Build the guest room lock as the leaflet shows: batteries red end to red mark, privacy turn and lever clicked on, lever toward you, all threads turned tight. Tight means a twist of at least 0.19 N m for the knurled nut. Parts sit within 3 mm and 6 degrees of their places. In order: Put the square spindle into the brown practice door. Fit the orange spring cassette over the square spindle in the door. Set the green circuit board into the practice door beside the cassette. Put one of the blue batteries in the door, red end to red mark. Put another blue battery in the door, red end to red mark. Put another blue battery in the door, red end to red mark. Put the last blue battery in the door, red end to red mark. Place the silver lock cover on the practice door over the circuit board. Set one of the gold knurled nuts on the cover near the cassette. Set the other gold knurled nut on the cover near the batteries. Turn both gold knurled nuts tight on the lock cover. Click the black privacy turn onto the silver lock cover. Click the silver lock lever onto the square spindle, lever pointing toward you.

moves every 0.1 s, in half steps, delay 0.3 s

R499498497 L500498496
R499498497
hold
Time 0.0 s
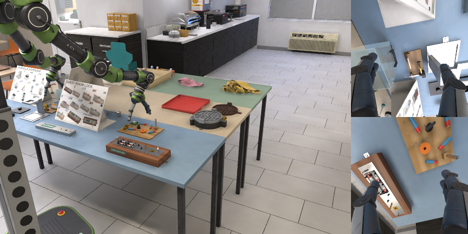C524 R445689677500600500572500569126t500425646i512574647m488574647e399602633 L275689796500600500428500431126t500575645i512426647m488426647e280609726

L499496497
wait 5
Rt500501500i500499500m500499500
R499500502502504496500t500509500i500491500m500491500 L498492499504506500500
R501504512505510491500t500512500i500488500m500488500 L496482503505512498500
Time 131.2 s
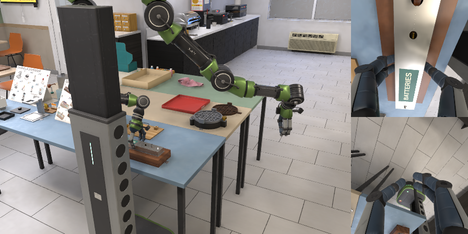C524 R634680594500600500508500400015t500483645i512516647m488515646e551603577 L445713632498600503450502413052t500535645i512466646m488466646e374628636

hold
L498498499
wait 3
R496498500t500499500i500501500m500502500 Lt500482497i500516497m500516497
R487498504t500492500i500508500m500508500 L498500499t500491499i500508499m500508499
R476500512500498500500 Lt500501500i500500501m500499500
R454504524500494500500 L497492501t500501500i500498500m500498500
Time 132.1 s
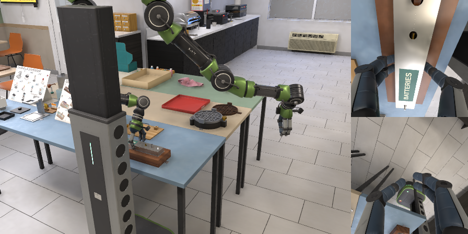C524 R634680594500600500508500400015t500483645i512516647m488515646e551603577 L445714632498600503450502413052t500535645i512466646m488466646e374628636

R432506537500490500500 L497482501500500500500t500503500i500497500m500497500
R404510552500486500500 L498462508t500503500i500496500m500497500
R383512566500482500500 L499444520498494499500t500506500i500494500m500495500
R368514573500478500500 L502430548498482495500t500506500m500495500
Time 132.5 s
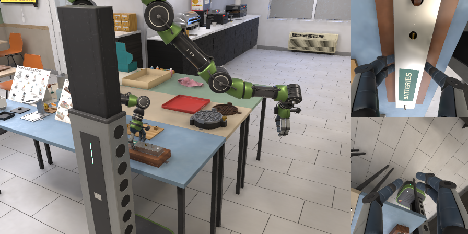C524 R631680595500600500509500400028t500477645i512522647m488521646e547606577 L445714632498600503450502413055t500537645i512465647m488465647e374628636

R359516578500474500500 L502424580498466490500t500504500i500497500
R356516579500470500500 L500420606500448482500t500501500
R356516579502468501500 L491418622500432478500
R358516580502466501500 L481418628501422476500
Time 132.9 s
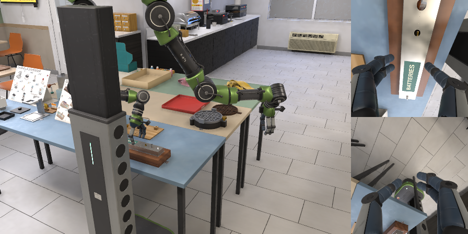C524 R613683606500600500519500402031t500475645i512523647m488523646e530618581 L445705635499600502453501412065t500542645i512459647m488460646e372628634

R358516580501464503500 L471418629503416477500
R358516580499464502500 L461418628502412479500
R359518578499462502500 L453418626503410481500
R359518578502462501500 L442420621502410483500
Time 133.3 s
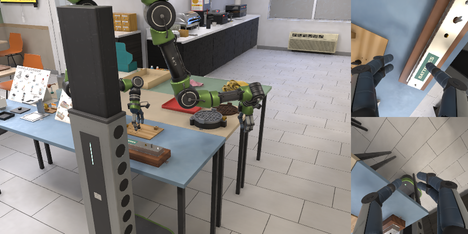C524 R589685619501600500537500407031t500475645i512523647m488523646e510626583 L445691655510600502487504401068t500544645i512458647m488458646e370626623

R359516578502460501500 L433420616501412485500
R359516578502460501500 L423422611503414486500
R359516578502460501500 L414422606504416488500
R358518580502460501500 L405424597507418490500
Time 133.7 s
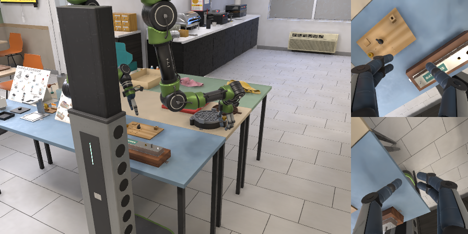C524 R564689633500600499556499417031t500475645i512523647m488523646e496629582 L438677676518598510539502408068t500543645i512458647m488458646e378625612

R359516580502460501500 L398424589509422491500
R358518580501460503500 L392428579513428493500
R359516578501462503500 L390434569513436493500
R359518578501462503500 L399444556511448497500
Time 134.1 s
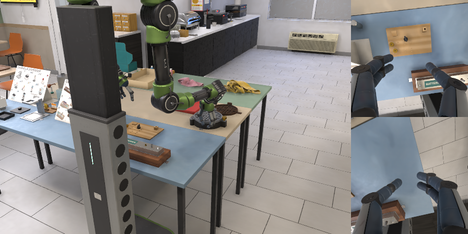C524 R540692647501600500574499433031t500475645i512523647m488523646e487630579 L424664695518596521578498437068t500543645i512458647m488458646e389626611

R359516580502464501500 L414456541510460498500
R359516580502466501500 L436468528507472499500
R359516580502466501500 L456480516504484500500
R359518580501468503500 L477488506502492501500
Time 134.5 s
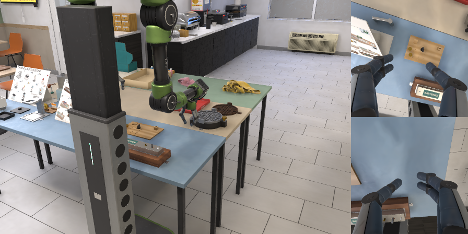C524 R516695660501600499588499452031t500475645i512523647m488523646e486630579 L406653708513594532596497471068t500543645i512458647m488458646e397627614

R359516580503470504500 L488494501
R362516580503474504500
R367514575501476503500
R382512567501482503500
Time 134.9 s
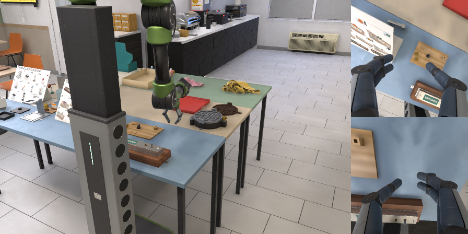C524 R492698674501600499596498471031t500475645i512523647m488523646e487629586 L397649712509593536599497483068t500543645i512458647m488458646e399627617

R402510555502486501500
R430506540502490501500
R453504525
R476500512
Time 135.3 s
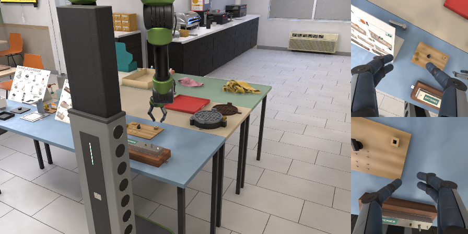C524 R470701687501600499599499485031t500475645i512523647m488523646e485627600 L397648712508593537599498484068t500543645i512458647m488458646e399627617

hold
hold
hold
hold
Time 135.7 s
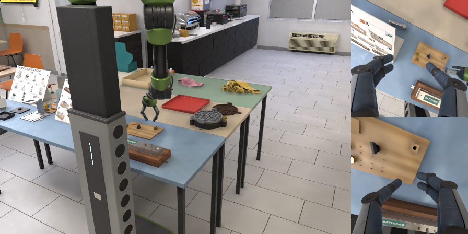C524 R460702693501600500599499490031t500475645i512523647m488523646e483625607 L397648712508593536599498484068t500543645i512458647m488458646e399627617

hold
R501500498 L502498496
R504502497
L503498495
L502498496
hold
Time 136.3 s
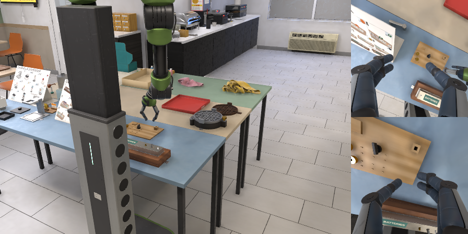C524 R459702693500600500599499490031t500475645i512523647m488523646e483625607 L397648712508593536599498484068t500543645i512458647m488458646e399627617

hold
hold
B498505497
B495513492
B492523485
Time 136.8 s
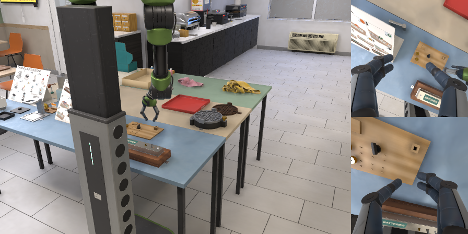C524 R460702693500600500599500490031t500475645i512523647m488523646e483625607 L397648712508593537599498484068t500543645i512458647m488458646e399627617

B489533480
B486542475
B484548470
R496498500500500500500 B482553466
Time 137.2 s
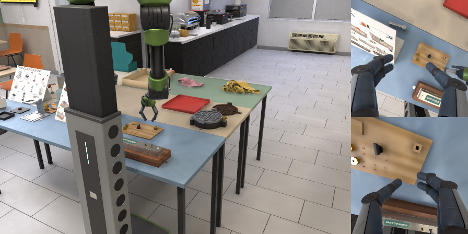C524 R457702693500600500599500486031t500475645i512524647m488523646e478625607 L395648714509593536598498481068t500543645i512458647m488458646e394627619

B481558464
R501500498 B480561463
R500500500 B480562462
B480561462
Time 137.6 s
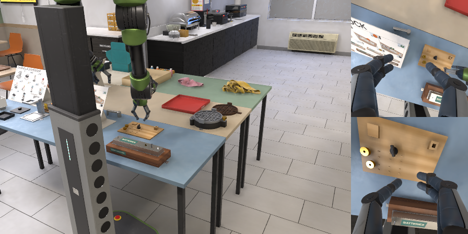C524 R443702696500600500597500477031t500475645i512523647m488523646e459625608 L384648723513593535596498472068t500543645i512458647m488458646e377627628

B481559463
B482555465
B483550468
B485544473
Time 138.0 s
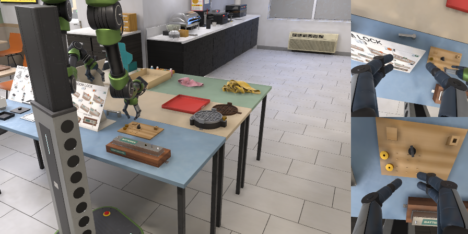C524 R430702701500600500595500468031t500475645i512523647m488523646e434625613 L373648734516593534593498462068t500543645i512458647m488458646e354627641

B488536478
B491527483
B494518488
B497508495
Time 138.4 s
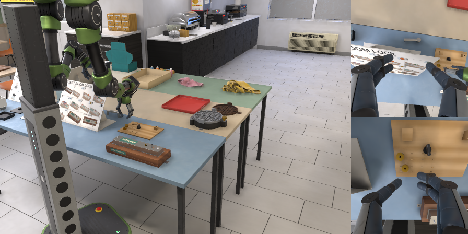C524 R417702708500600500591500458031t500475645i512523647m488523646e414625618 L364648746520593532588498453068t500543645i512458647m488458646e337627654

hold
hold
hold
hold
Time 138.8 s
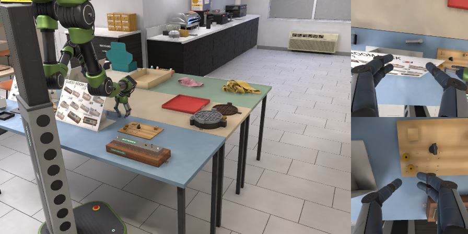C524 R414702710500600500590500455031t500475645i512523647m488523646e406625621 L362648750521593531587498450068t500543645i512458647m488458646e331627660

hold
hold
hold
hold
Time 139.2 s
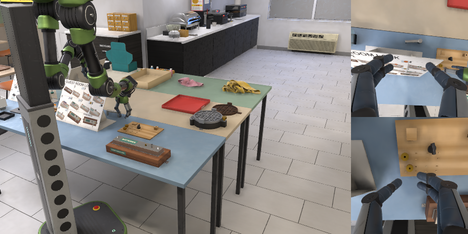C524 R415702709500600500590500456031t500475645i512523647m488523646e406625621 L363648749520593531587498450068t500543645i512458647m488458646e331627660

hold
R501508498
R500522500
R500542500
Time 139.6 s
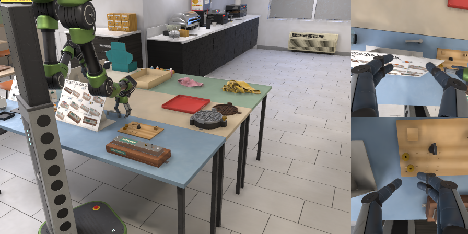C524 R414702709500600500590500456031t500475645i512523647m488523646e406625621 L362648749520593531587498450068t500543645i512458647m488458646e331627660

R502554501
R502552501
R501538498
R501522498
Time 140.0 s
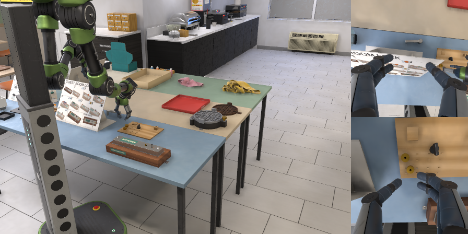C524 R414707710500600500590500456031t500475645i512523647m488523646e407624623 L362648749520593531587498450068t500543645i512458647m488458646e331627660

R499510497
R499504497
hold
hold
